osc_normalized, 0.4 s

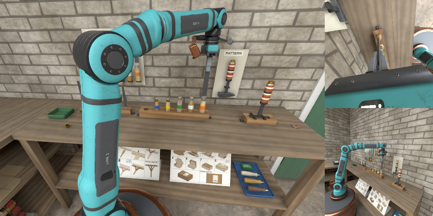R 360 -603 308, 0 0 -100, -92 40 0, 4. Camera -296 -140 507, 83 -26 -49, -31 -95 -1

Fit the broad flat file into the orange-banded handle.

[0.002, -0.008, 0.133, 0.000, 0.000, 0.000, 1.00]
